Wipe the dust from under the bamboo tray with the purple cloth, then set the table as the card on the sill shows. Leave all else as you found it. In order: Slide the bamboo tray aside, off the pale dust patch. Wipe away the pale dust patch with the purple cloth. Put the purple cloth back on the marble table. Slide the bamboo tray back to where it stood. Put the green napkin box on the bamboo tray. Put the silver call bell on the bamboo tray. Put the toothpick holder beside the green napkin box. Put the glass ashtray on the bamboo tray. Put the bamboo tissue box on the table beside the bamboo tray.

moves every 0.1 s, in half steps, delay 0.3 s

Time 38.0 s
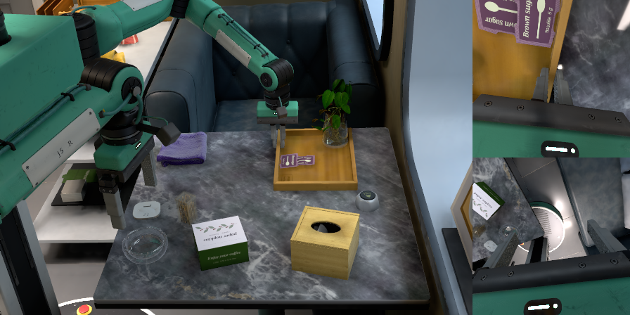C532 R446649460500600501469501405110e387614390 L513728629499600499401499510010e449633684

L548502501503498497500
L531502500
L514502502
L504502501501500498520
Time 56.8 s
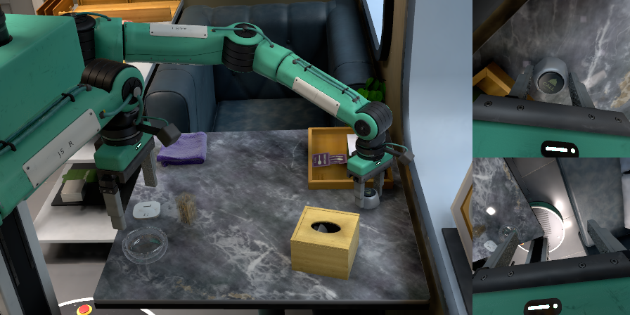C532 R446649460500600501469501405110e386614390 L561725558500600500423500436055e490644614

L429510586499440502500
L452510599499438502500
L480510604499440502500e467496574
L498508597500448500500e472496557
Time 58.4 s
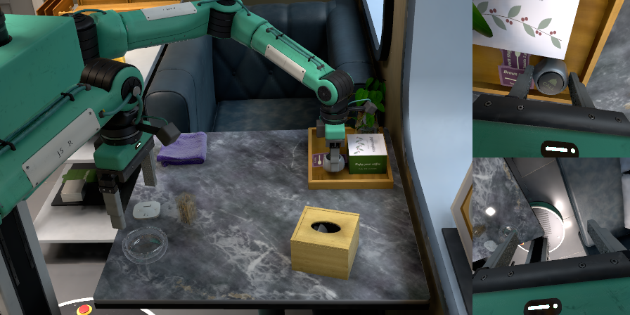C532 R446649460500600501469501405110e387614390 L545723594500600500491500400055e478638652

hold
hold
hold
hold
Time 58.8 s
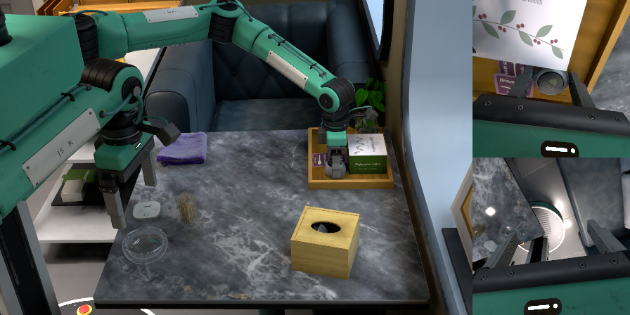C532 R446649460500600501469501405110e387614390 L546727594500600500490500400066e479640651

hold
hold
L498480499
L490460497500502500500
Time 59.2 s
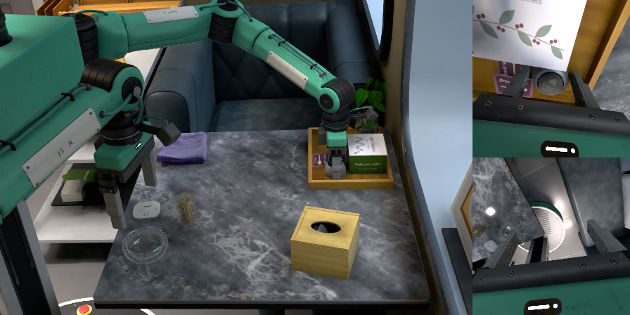C532 R446649460500600501468501405110e387614390 L546728594500600500490500400066e479640650

L468446487500506500500
L440446475500510500500e487470525
L418456467500512500500e487470525
L403468461500514500500e485482525
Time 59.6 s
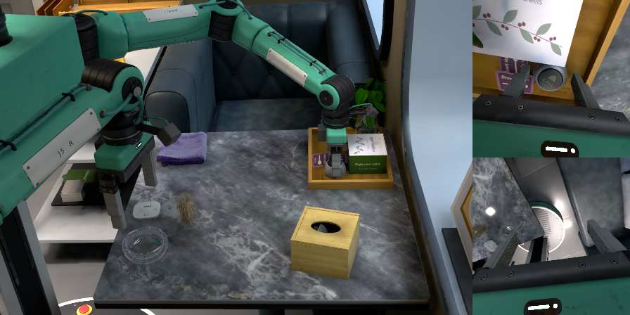C532 R446649460500600501469501405110e387614390 L546724594500600500490500401066e478639652

L397478460500516500500e486494521
L396478457499516502496e489490516
L396480457499516502500
L396476457499516502500
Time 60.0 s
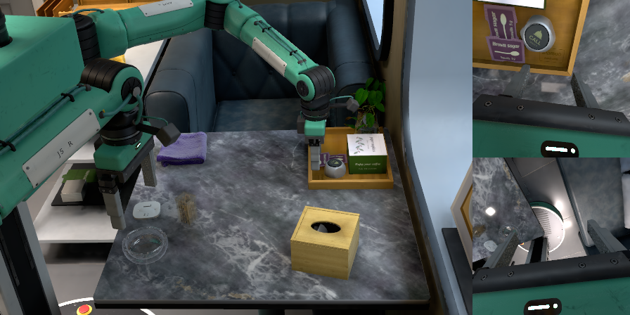C532 R446649460500600501468501405110e387614390 L531715587501600500482500402066e475633658

L396476457500516500500
L398476458500516500500
L398478458499516502500
L397478460499516502500e513492481
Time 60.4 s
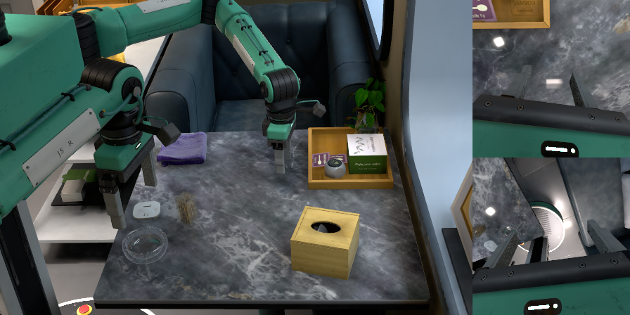C532 R446649460500600501469501405110e387614390 L509711579500600500470500405062e472631661

L397478460499514502500e518490474
L398478458499514502500e524492465
L398478458499516502500
L397478460500516500500
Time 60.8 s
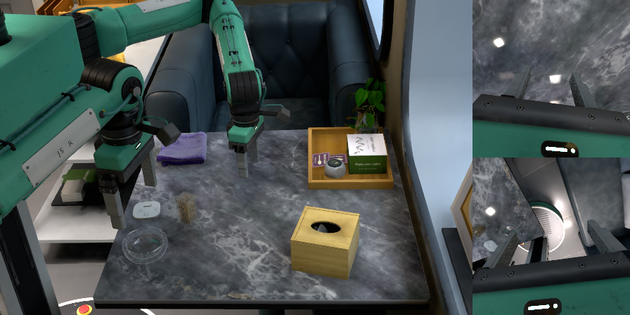C532 R446649460500600501468501405110e387614390 L488706570500600500460500409062e473630660

L403478461500516500500
L410480465499514502500
L431484473499510502500
L453490483500506500500
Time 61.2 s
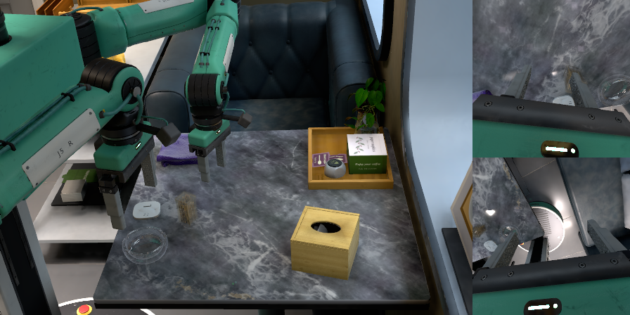C532 R446649460500600501469501405110e387614390 L467702561501600500450500413062e479629652

L477494492500504500500
hold
hold
L498500501
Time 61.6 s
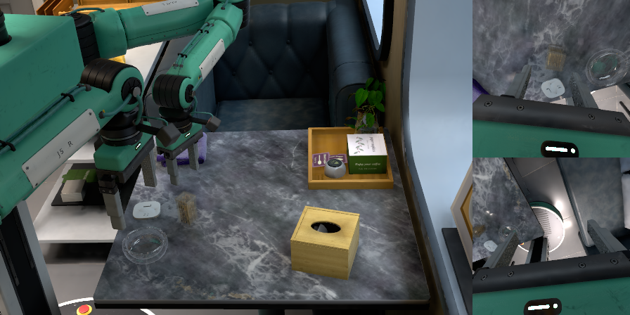C532 R446649460500600501469501405110e387614390 L452699555501600500443500418062e484629641

L498502501
L498512499
L501528498e503510497
L501548498
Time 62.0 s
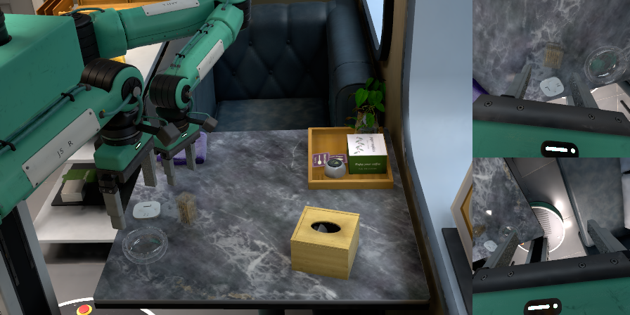C532 R446649460500600501469501405110e387614390 L452699555500600500443500418062e484629640

L499560498
L498558499
L498552501
L498546501500500500500
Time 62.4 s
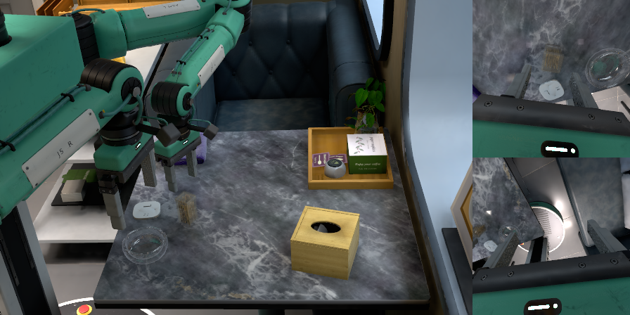C532 R446649460500600501468501405110e387614390 L452705554500600500443500418062e485632639

L498542501
L500534500
L498528501
L499516502
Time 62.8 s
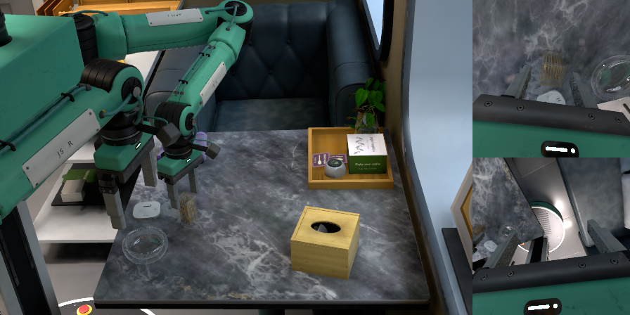C532 R446649460500600501469501405110e387614390 L452716554500600500443500418062e485639638

hold
hold
L498498499500500500497
hold
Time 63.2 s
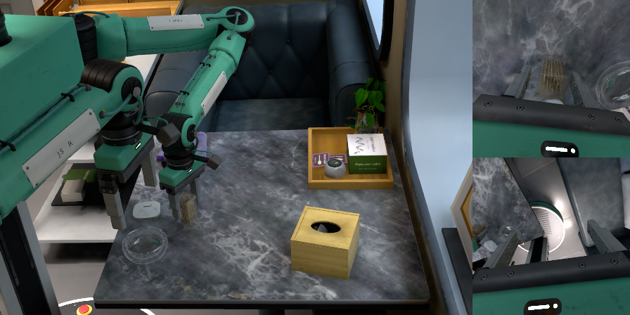C532 R446649460500600501469501405110e387614390 L452722554500600500443500418062e484643638

hold
L498498501500500500497
hold
L498498501500500500497
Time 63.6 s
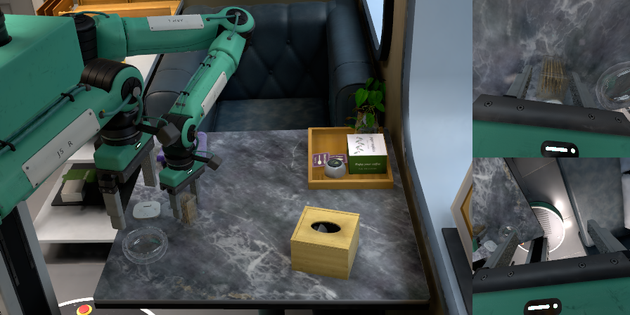C532 R446649460500600501469501405110e387614390 L452722554500600500443500418059e484643638

hold
L499500502500500500497
Le501496498
L498500501500500500497
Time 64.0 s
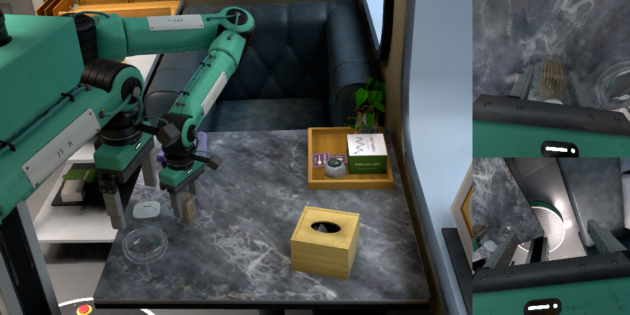C532 R446649460500600501469501405110e387614390 L452722554500600500443500418053e484643638

L498498499
L498498499500500500497
hold
L498498501498500499497
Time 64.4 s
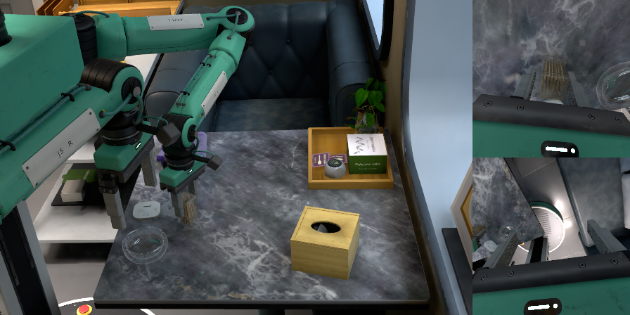C532 R446649460500600501469501405110e387614390 L452722554500600501443500418047e484643637

hold
L498500501500500500497
hold
hold
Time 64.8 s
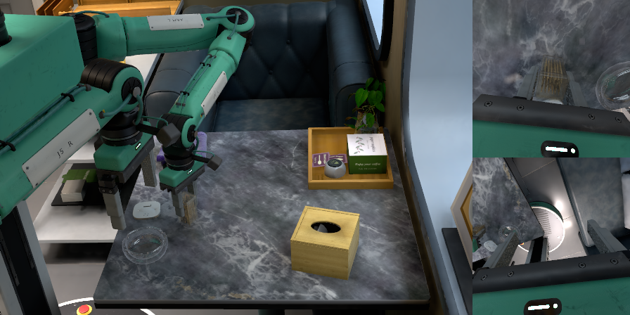C532 R446649460500600501469501405110e387614390 L452722554500600500443500418041e484643637

hold
hold
hold
hold
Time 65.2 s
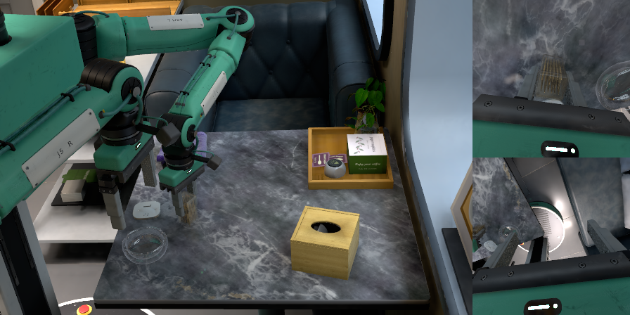C532 R446649460500600501469501405110e387614390 L452722554500600500443500418040e484643637

hold
hold
hold
L504482501500502500500
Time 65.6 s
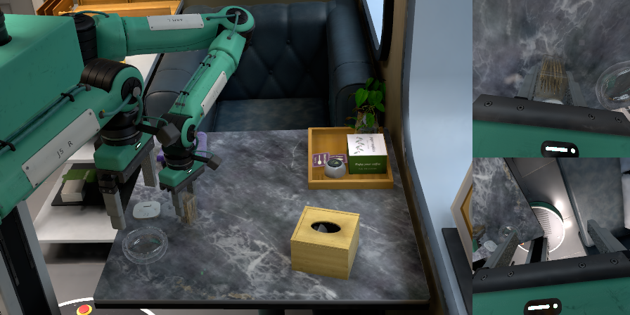C532 R446649460500600501468501405110e387614390 L452722554500600500443500418040e484643637

L512464503500504500500
L541458511498510499500
L571464519499518498500
L595476526501524498500e482462543
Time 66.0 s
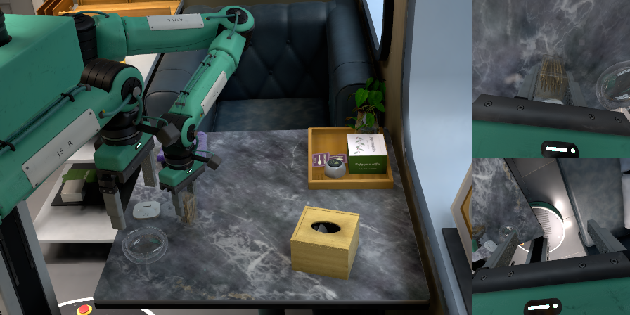C532 R446649460500600501469501405110e387614390 L452721554500600500442500418040e484642638

L604488528501528498500e483464541
L608494529501530496500
L608492529499530496500
L609492527499530496500
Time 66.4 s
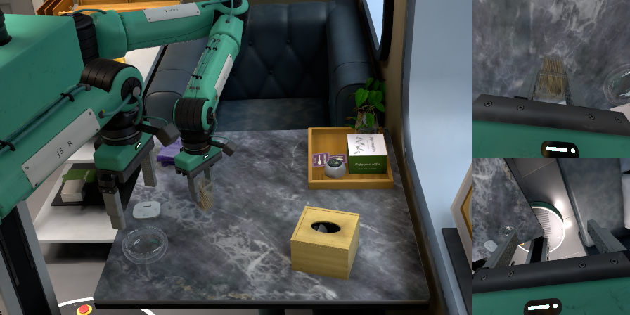C532 R446649460500600501469501405110e387614390 L465714557501600500433500426040e482635646

L610492530501530496500
L608494529501530496500
L609492527501530496500e502492499
L609492527501528496500e505490491
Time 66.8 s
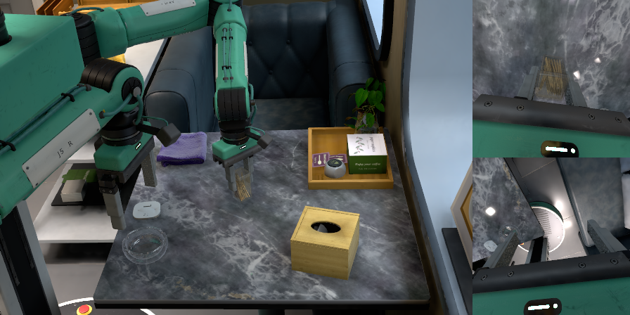C532 R446649460500600501469501405110e387614390 L488713563502600499419501442040e478631652

L609492527501528496500e508494488
L609492527501530496500e511502484
L607492527501530496500e513502476
L606492529501530496500e516502471
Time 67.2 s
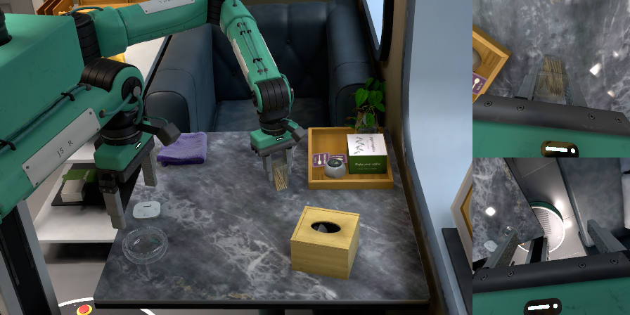C532 R446649460500600501469501405110e387614390 L511712569504600500408503460040e478629653

L608492529502530494500e520506466
L609492527504530495500e519506460
L607494527504530495500
L601498525503528497500
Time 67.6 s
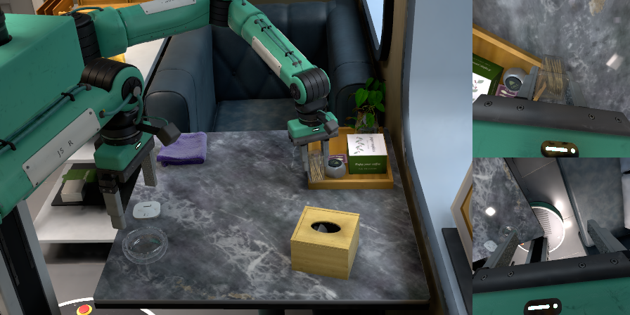C532 R446649460500600501469501405110e387614390 L534710575505600499402505480040e480629649

L591506523501524496500
L564518517501518496500
L535522509501510496500
L512516503
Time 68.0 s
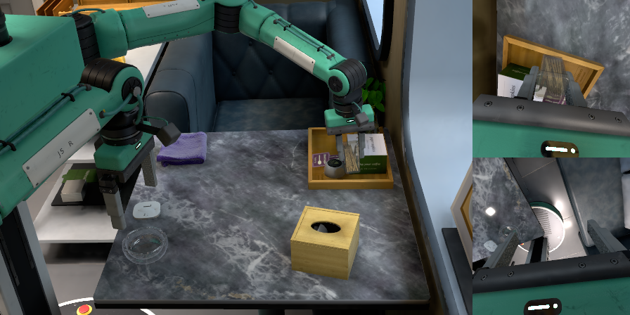C532 R446649460500600501468501405110e387614390 L557709581507600499400507501040e484631641

hold
L496500499
hold
hold
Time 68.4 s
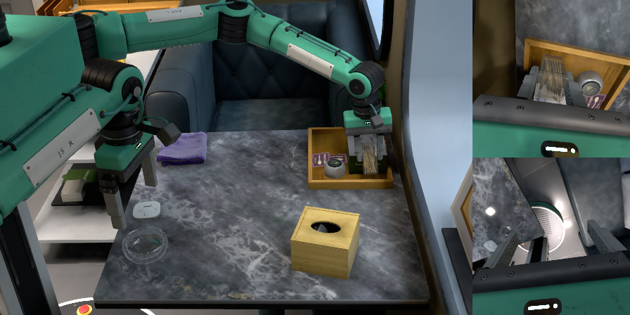C532 R446649460500600501469501405110e387614390 L566713583508600499401508510040e486635635

hold
L502512499
L504526499
L504534499
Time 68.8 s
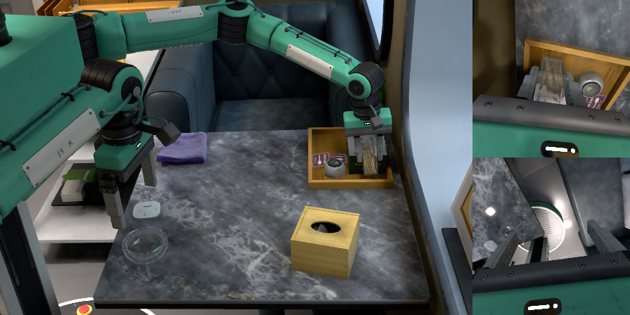C532 R446649460500600501469501405110e387614390 L566714583509600499401509510040e486635635

L504528501e506514479
L500516500
L498502499500500500520
hold
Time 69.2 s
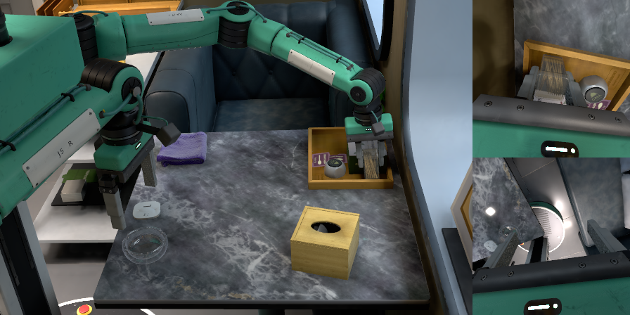C532 R446649460500600501468501405110e387614390 L567718583509600499401509510040e487638633

hold
hold
hold
hold
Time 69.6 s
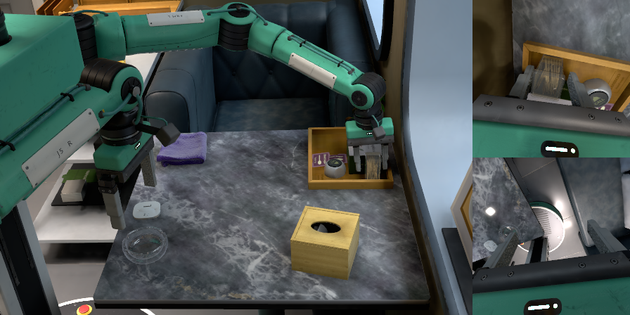C532 R446649460500600501469501405110e386614390 L567721583508600499401508510060e487638631

L498498501
hold
hold
L496480499
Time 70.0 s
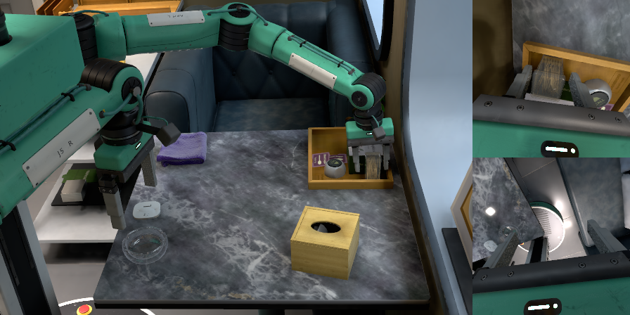C532 R446649460500600501469501405110e387614390 L567721583508600499401509510060e487638631

L494458500
L490430499
L481414501
L455416496e487454540
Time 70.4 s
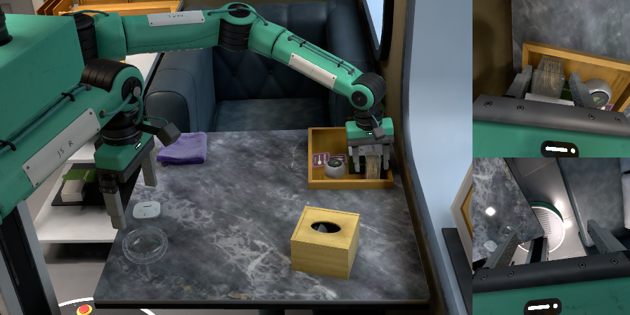C532 R446649460500600501469501405110e386614390 L567720583508600499401508510060e487638632

L428434491500498500500e481456549
L406464481499494502500e479472548
L397488468499490504500e481490538
L395502461499488504500e487492525
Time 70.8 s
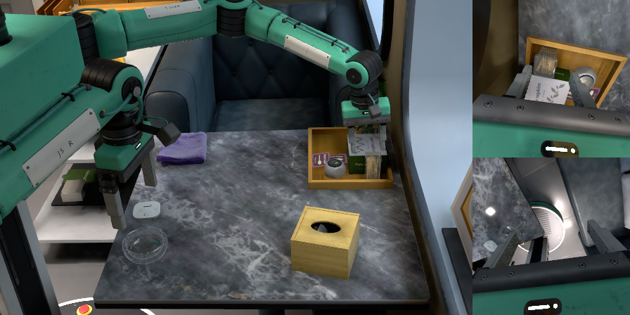C532 R446649460500600501469501405110e386614390 L563704583509600499401509510060e485630639

L394506457499488504500
L391508458499486504500
L392506456499486504474
L393506458499488504500
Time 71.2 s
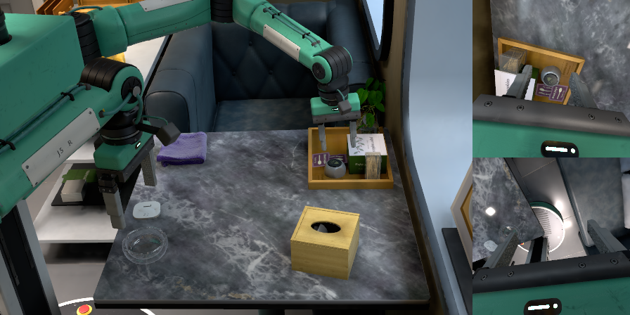C532 R446649460500600501468501405110e386614390 L543700577508600499400508504060e481625648

L393506458499488504500e504500493
L395506459499486504500e505494491
L394506457499486504500
L393508458499488504500
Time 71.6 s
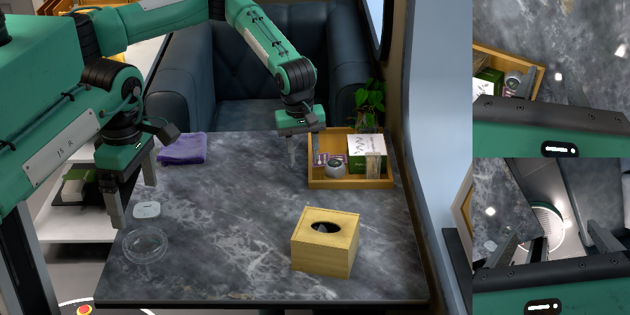C532 R446649460500600501469501405110e387614390 L521702568506600500400506494035e479625651

L396502457499488502500
L395506461499488502500
L393506458499488504500
L393506458499488504500e522508450
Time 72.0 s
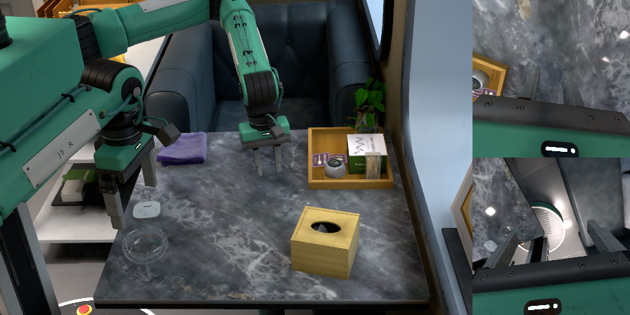C532 R446649460500600501468501405110e387614390 L499703559505600500401505485034e480625648

L395506459501486504500e525508440
L395506459501486504500e526508436
L395506459499488504500
L395506459499488502500
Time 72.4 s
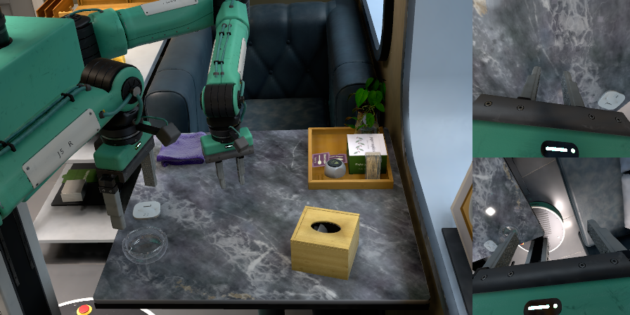C532 R446649460500600501469501405110e387614390 L478705551503600500403503476034e484626641

L396506461499488502500
L400504463499488502500
L408504467499488504500
L430504475499490502500e506518431
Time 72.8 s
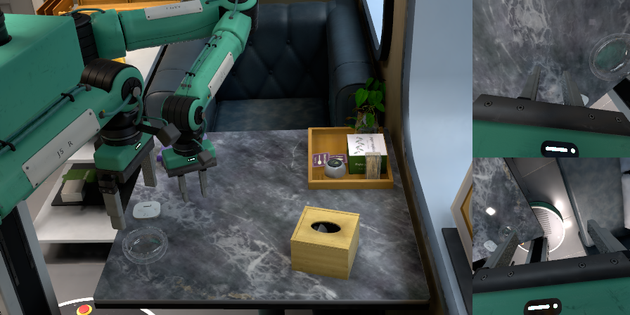C532 R446649460500600501469501405110e387614390 L456706542502600500406502467034e489629625

L453502483499494502500e503506451
L477500492e501500475
Le501504498
hold
